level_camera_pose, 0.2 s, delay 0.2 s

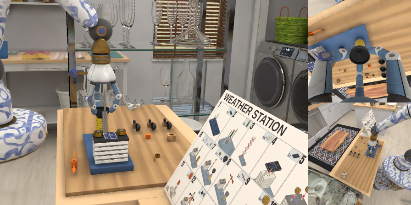R -163 324 1083, 0 100 -1, 56 0 83, 48, tips 0 -33 146, 29 16 146, -27 16 146. Base. Camera 1336, 1 27 96, 100 -3 0
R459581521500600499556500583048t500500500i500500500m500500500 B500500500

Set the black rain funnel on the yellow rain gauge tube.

R459583521500600499556500583034t500509497i490494497m507494498
